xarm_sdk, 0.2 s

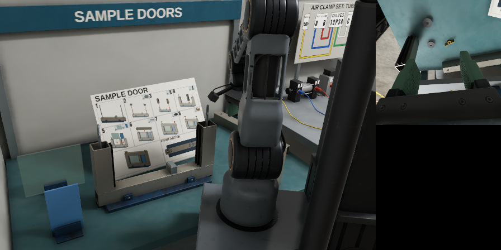R 78 -328 991, -8 -8 -99, 65 -76 0, 66. Base. Camera 151 709 1453, 9 -89 -44, -99 -11 3
arm.set_servo_cartesian([78.1, -327.6, 991.0, 179.8, 6.5, 40.9])
arm.set_gripper_position(595)
base.move(0.0, 0.0, 0.0)

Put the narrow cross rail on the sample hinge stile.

arm.set_servo_cartesian([17.2, -316.8, 977.0, 180.0, 4.0, 43.4])
